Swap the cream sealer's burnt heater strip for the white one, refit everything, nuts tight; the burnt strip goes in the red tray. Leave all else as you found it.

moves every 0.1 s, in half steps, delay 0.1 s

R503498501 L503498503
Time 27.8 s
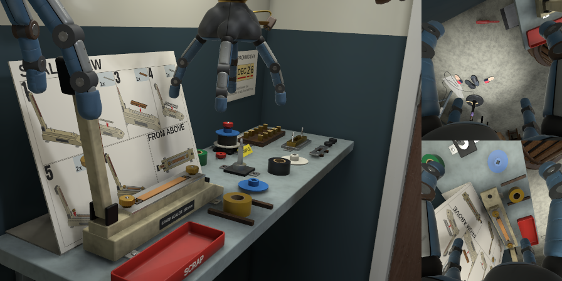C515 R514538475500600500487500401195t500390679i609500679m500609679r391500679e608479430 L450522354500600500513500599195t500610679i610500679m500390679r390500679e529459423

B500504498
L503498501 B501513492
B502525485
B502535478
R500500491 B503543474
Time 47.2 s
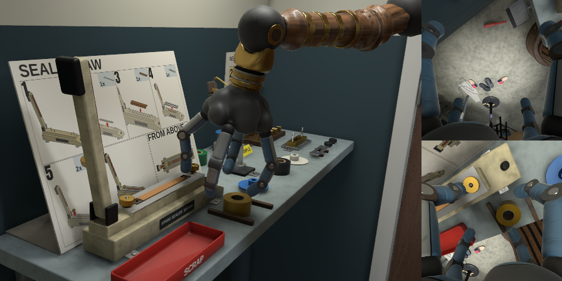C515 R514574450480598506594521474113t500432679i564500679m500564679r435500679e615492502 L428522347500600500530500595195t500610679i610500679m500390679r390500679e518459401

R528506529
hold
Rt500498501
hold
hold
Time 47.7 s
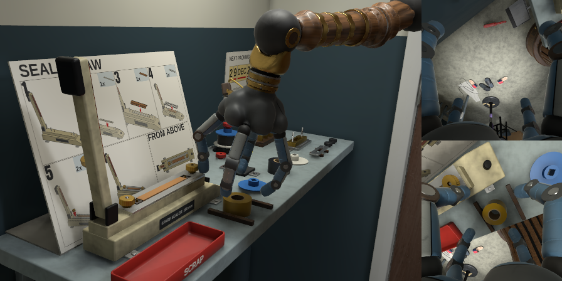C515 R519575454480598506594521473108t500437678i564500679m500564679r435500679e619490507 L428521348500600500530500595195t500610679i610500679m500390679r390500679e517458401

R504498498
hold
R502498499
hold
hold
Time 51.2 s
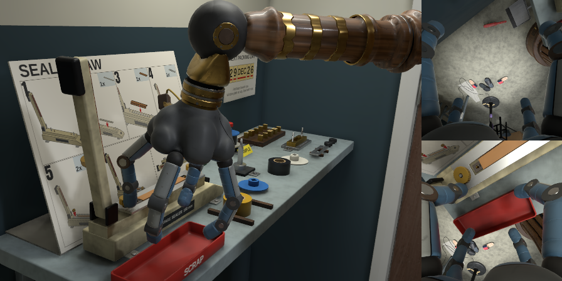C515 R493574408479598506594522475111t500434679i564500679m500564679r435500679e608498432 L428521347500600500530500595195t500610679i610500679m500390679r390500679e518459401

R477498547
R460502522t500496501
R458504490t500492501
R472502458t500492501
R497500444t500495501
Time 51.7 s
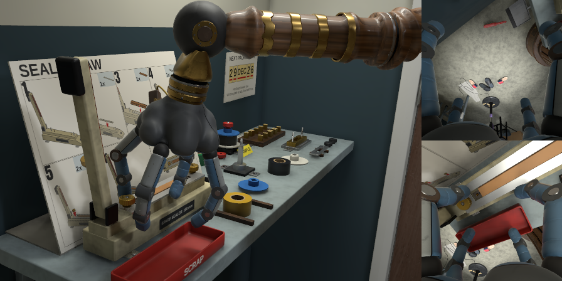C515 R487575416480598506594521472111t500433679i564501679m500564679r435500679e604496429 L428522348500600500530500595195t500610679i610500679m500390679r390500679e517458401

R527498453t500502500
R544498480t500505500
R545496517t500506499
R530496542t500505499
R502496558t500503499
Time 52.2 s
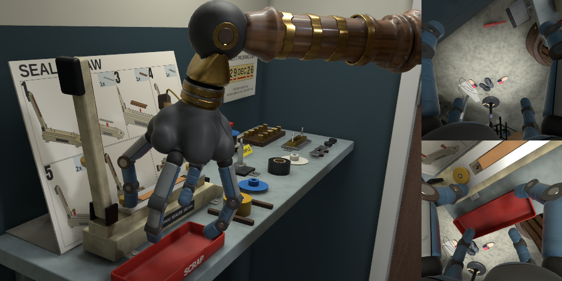C515 R493574408479598506594522475109t500435679i564500679m500564679r435500679e608498431 L428521347500600500530500595195t500610679i610500679m500390679r390500679e518459401

R477498546e480494485
R461502520t500496501e466484449
R458504490t500493502e462478434
R473502459t500492502e469480440
R496500443t500495501e487488462
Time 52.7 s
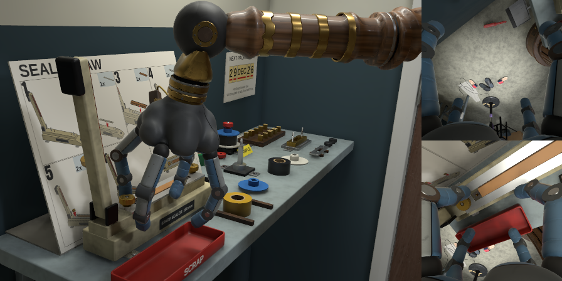C515 R487575416480598506594521472110t500435679i565502679m500564679r435500679e604496429 L428522348500600500530500595195t500610679i610500679m500390679r390500679e517458401

R526498451e511500495
R546498480t500505500e525510526
R547496516t500507499e526518552
R528494542t500506499
R502496558
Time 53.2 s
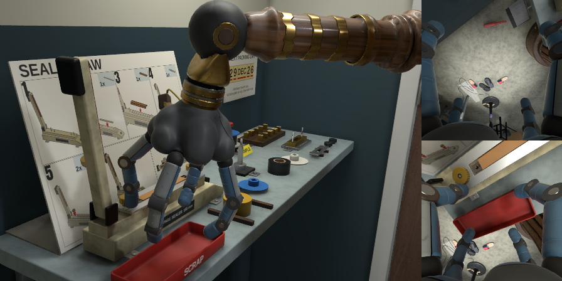C515 R493574409479598506594522475109t500436679i564500679m500564679r435500679e608498431 L428522346500600500530500595195t500610679i610500679m500390679r390500679e518459401

R478498545
R461502520t500496501
R458504488t500493501
R472502458t500492501
R498500442t500495501
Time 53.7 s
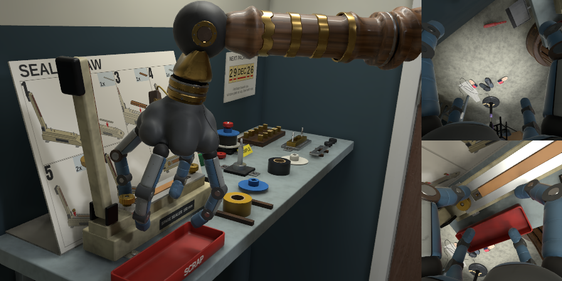C515 R486575416480598506594521472111t500434679i565502679m500564679r435500679e604496428 L428522348500600500530500595195t500610679i610500679m500390679r390500679e517459401

R527498453t500502500
R545498482t500505500
R547496516t500507499
R530494542t500506499
R502496558
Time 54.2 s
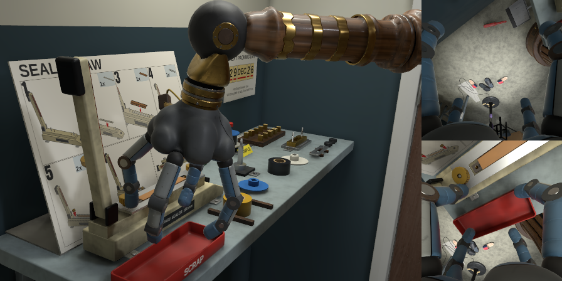C515 R493575409479598506594522475109t500436679i565500679m500564679r435500679e608498430 L428521347500600500530500595195t500610679i610500679m500390679r390500679e518459401

R477498546
R461502520t500495501
R459504488t500493501
R475502459t500492502
R496500443t500495501e486488469
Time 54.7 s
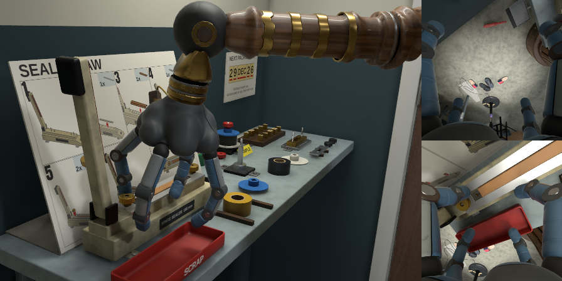C515 R487575416480598506594521472111t500434679i565501679m500564679r435500679e604496427 L428522348500600500530500595195t500610679i610500679m500390679r390500679e517459401

R526498451t500502500
R545498482t500506499
R547496516t500507499
R530494542t500506500
R502496558t500503500
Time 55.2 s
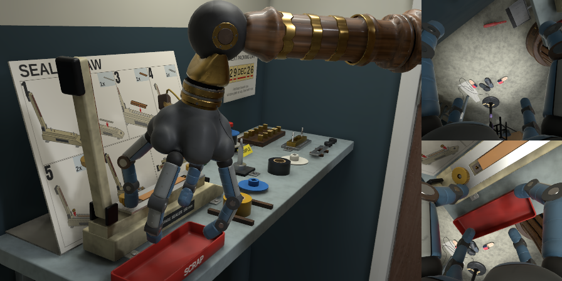C515 R493574409479598506594522475109t500436679i565500679m500564679r435500679e608497430 L428521346500600500530500595195t500610679i610500679m500390679r390500679e518459401

R478498545
R461502520t500495501
R461502487t500496500
R475500459t500496500
R500500445
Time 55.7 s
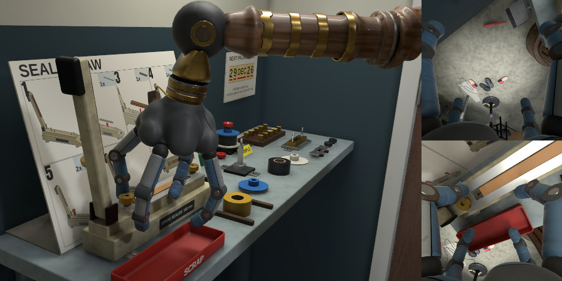C515 R486575415480598506594520472112t500433679i565501679m500564679r435500679e604496427 L428522348500600500530500595195t500610679i610500679m500390679r390500679e517458401

R529500456t500504500
R544498485t500505500
R544496520t500504500e525518555
R532496532t500503500
R515500524t500500499
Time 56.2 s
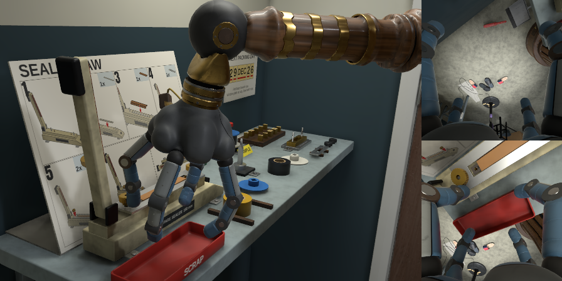C515 R494574409479598507594522474108t500437679i565500679m500564679r435500679e608497430 L429521347500600500530500595195t500610679i610500679m500390679r390500679e518459401

Rt500499500
hold
hold
Rt500499500
R502498504t500498500
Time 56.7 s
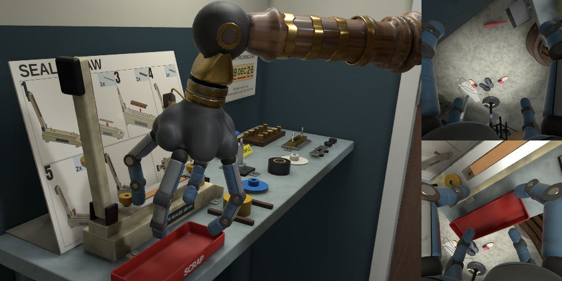C515 R494575411480598506594521473108t500436679i565500679m500564679r435500679e609498434 L428522347500600500530500595195t500610679i610500679m500390679r390500679e517458401

R492496521t500499500
R479496540
R466500531t500495501
R457504502t500489502
R468502462t500492501
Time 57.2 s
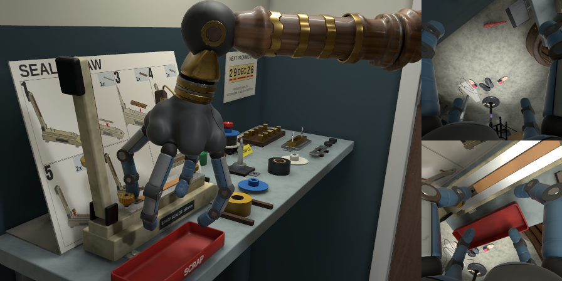C515 R489575417480598506594521473108t500437679i565500679m500564679r435500679e607497431 L428521348500600500530500595195t500610679i610500679m500390679r390500679e517458401

R488500435
R519498445
R544498476t500503500
R548496514t500503500
R539496537t500503500
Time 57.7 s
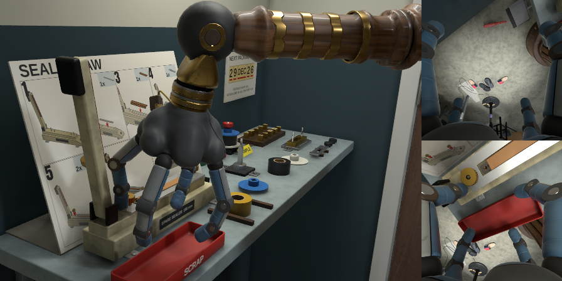C515 R491575406480598506594521473112t500433679i565500679m500564679r435500679e606495424 L428522346500600500530500595195t500610679i610500679m500390679r390500679e518459401

R522498534
hold
hold
Rt500499500
R504498500
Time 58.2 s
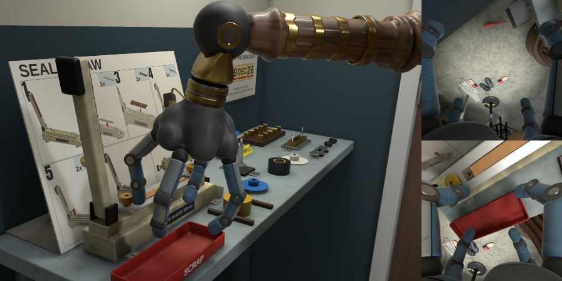C515 R494575411480598506594521473108t500437679i565500679m500564679r435500679e610498433 L428522347500600500530500595195t500610679i610500679m500390679r390500679e517458401

R513490505t500498500e501504517
R525482511t500501500i498500500m500498500r502500500
R515480519495516498500t500508500i493500500m500493500r507500500
R495482524489538494500t500512500i488500500m500488500r512500500
R482480528485548491500t500512500i488500500m500488500r512500500
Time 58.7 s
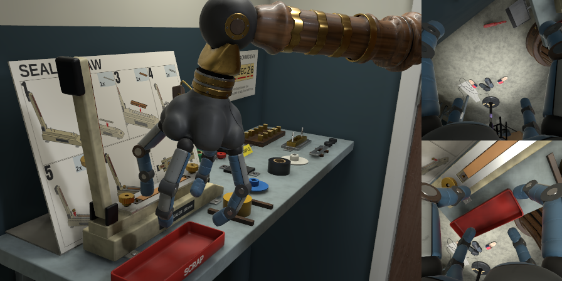C515 R496571414481598505591520464101t500440679i561500679m500560679r439500679e611499439 L428521348500600500530500595195t500610679i610500679m500390679r390500679e518458401

R473476532486550493500t500512500i488500500m500488500r512500500
R467476534488552492500t500512500i488500500m500488500r512500500
R465476533490552491500t500512500i488500500m500488500r512500500
R460480529492550493500t500513500i488500500m500488500r513500500
R457486521492550493500t500513500i488500500m500487500r513500500
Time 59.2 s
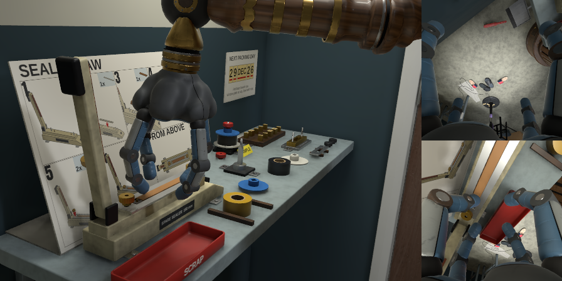C515 R488566422490600499564505423062t500460679i542500679m500542679r458500679e601493418 L428522347500600500530500595195t500610679i610500679m500390679r390500679e518458401

R454492505492552493500t500506500i488500500m500488500r512500500
R455496487494550492500t500505500i494500500m500494500r506500500
R464498474497536493500t500501499m500498499r502500499
R474498470498522496500t500505498i495500497m500495497r505500497
R485498476t500501500i498500500m500498500r502500500
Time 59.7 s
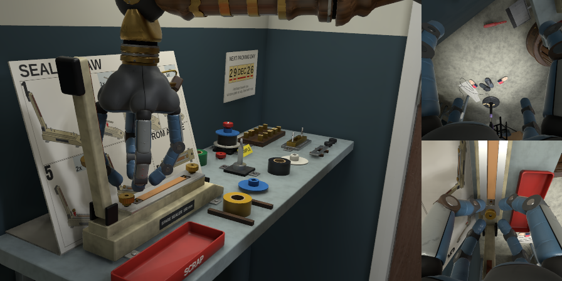C515 R476565420498600495527496404039t500471679i530500679m500530679r470500679e581480405 L428522347500600500530500595195t500610679i610500679m500390679r390500679e518459401

R493500485t500501500i497500499m500497499r503500499
R499512494t500504498i493500497m500493497r507500497
R501524497t500500501i500500501m500500501r500500501
R503526501t500499501
R503520501i503500502r497500502
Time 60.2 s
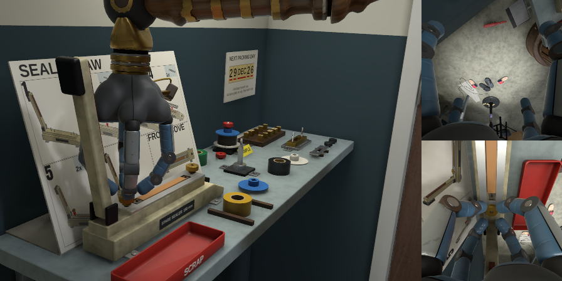C515 R474568417498600495525496403032t500474678i525500678m500525678r475500678e577478404 L428522347500600500530500595195t500610679i610500679m500390679r390500679e518459401

R503512501t500505500i496500500m500496500r504500500
Rt500505500i495500500m500495500r505500500
R504498500t500505500i495500500m500495500r505500500
Rt500505500i495500500m500495500r505500500
Rt500505500i495500500m500495500r505500500
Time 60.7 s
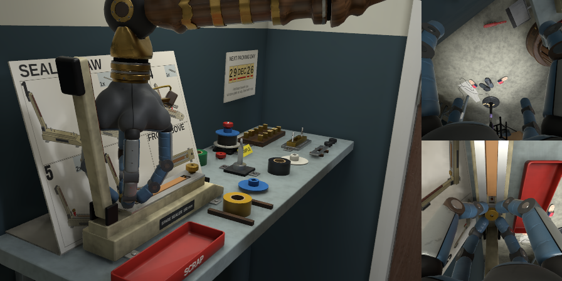C515 R474571417497600495525496403024t500478679i522500679m500522679r478500679e577479405 L428522347500600500530500595195t500610679i610500679m500390679r390500679e518459401

Rt500501500i495500500m500497500r503500500
Rt500503498i495500497m500495497r505500497
Rt500507496i490500494m500489494r510500494
Rt500511494i485500491m500484491r516500491
Rm500485492r515500492
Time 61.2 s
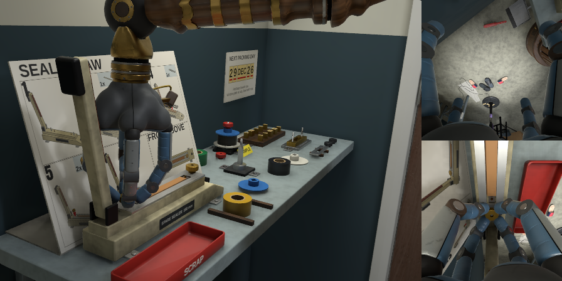C515 R474571417497600495525496403020t500480679i520500679m500520679r480500679e577479405 L428522347500600500530500595195t500610679i610500679m500390679r390500679e518459401

R503492501
R503486501m499486492
R503478501
R503472501
R503480501
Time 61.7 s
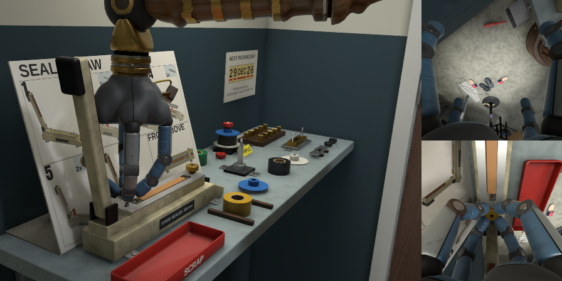C515 R474568417497600495525496403019t500481679i519500679m500519678r481500679e578478404 L428522347500600500530500595195t500610679i610500679m500390679r390500679e518459401

hold
hold
R503498501
hold
R503496503
Ri486501492r514499492
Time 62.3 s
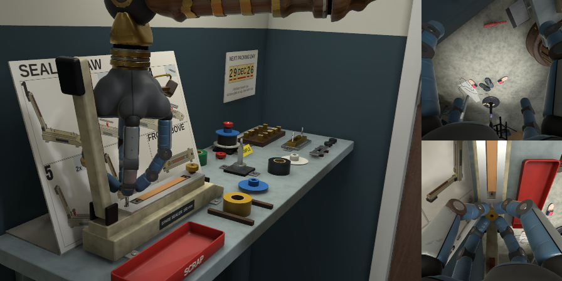C515 R474566417497600495525496403019t500481679i519500679m500519678r481500679e578478404 L428522347500600500530500595195t500610679i610500679m500390679r390500679e518459401

hold
hold
R513488518
R523478538
R534466557500498500500
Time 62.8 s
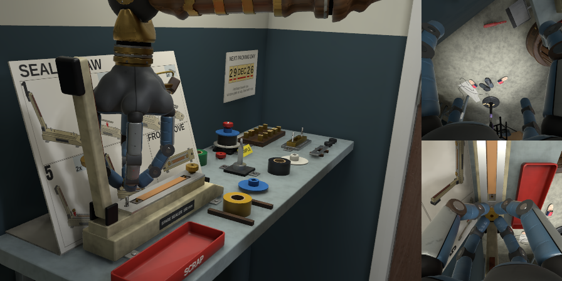C515 R475564419497600495525496403019t500481679i519500678m500519678r481500678e579479404 L428522347500600500530500595195t500610679i610500679m500390679r390500679e518459401

R543458573502498499500e523524522
R548456582502498499500
R552462591501498497500
R555472594501498497500
R556484595501498497500
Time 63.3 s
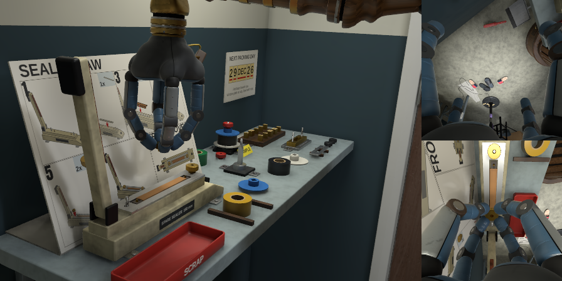C515 R487554441497600496527497404019t500481679i519500678m500519678r481500678e588486410 L428522347500600500530500595195t500610679i610500679m500390679r390500679e518459401

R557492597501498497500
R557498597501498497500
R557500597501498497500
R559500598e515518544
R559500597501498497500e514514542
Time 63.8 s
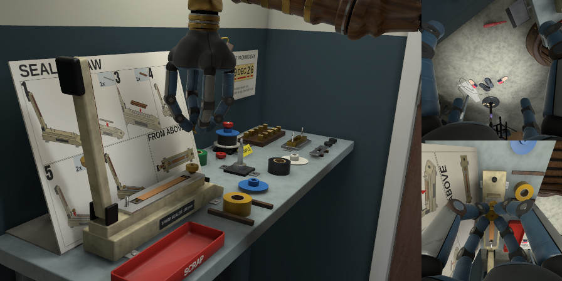C515 R502552467498600498529498404019t500481679i519500678m500519678r481500678e596493423 L428522347500600500530500595195t500610679i610500679m500390679r390500679e517459401

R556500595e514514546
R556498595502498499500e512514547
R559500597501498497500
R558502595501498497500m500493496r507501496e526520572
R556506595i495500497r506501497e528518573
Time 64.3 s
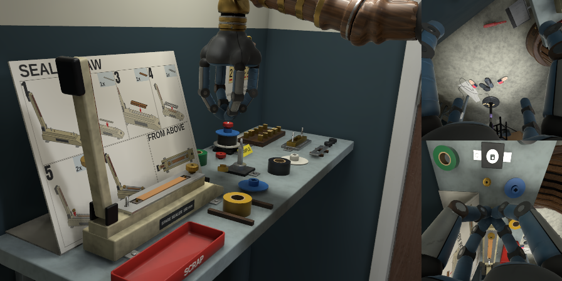C515 R517552494500600498531498405004t500487675i511500674m500511674r489499674e602498435 L428522347500600500530500595195t500610679i610500679m500390679r390500679e518458401

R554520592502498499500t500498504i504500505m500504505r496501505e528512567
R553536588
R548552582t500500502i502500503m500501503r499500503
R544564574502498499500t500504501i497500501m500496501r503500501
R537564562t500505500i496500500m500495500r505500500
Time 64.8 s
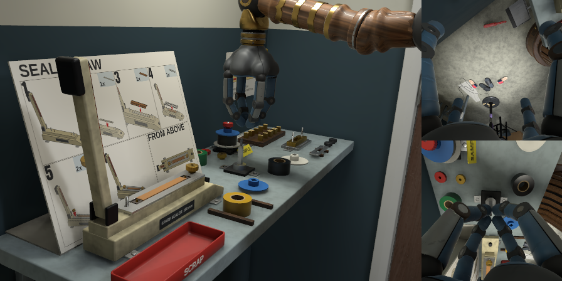C515 R531562519500600499532499405009t500486679i515500678m500514679r486500679e608500449 L428521347500600500530500595195t500610679i610500679m500390679r390500679e517458401

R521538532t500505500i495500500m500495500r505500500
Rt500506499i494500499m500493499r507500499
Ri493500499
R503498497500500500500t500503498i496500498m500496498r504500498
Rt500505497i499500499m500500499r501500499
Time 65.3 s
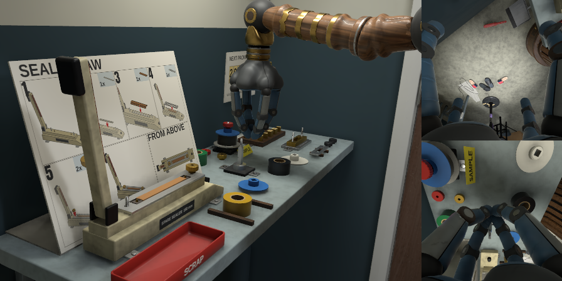C515 R535569525500600499533499406003t500489681i512500681m500512681r488500681e609501452 L428521348500600500530500595195t500610679i610500679m500390679r390500679e518459401

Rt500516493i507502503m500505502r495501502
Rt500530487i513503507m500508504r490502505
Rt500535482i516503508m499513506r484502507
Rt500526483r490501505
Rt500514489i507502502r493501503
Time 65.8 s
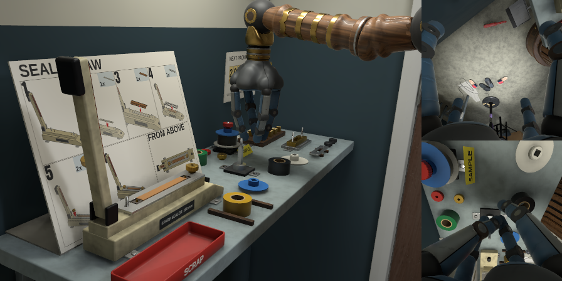C515 R535570525501600499533499406000t500518668i528504688m499527687r475503687e609501453 L428521348500600500530500595195t500610679i610500679m500390679r390500679e518459401

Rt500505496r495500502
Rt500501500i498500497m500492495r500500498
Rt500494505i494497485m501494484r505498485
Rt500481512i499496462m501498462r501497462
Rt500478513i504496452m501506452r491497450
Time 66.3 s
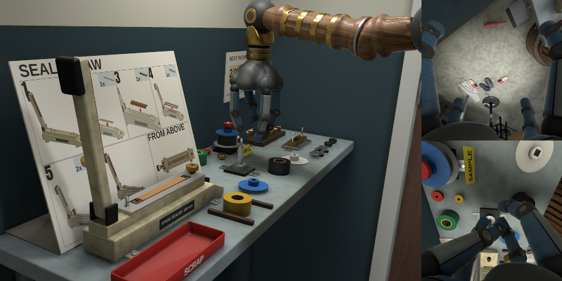C515 R535570525501600499533499406000t500525663i523503679m499529681r478502679e609501453 L428521347500600500530500595195t500610679i610500679m500390679r390500679e518459401

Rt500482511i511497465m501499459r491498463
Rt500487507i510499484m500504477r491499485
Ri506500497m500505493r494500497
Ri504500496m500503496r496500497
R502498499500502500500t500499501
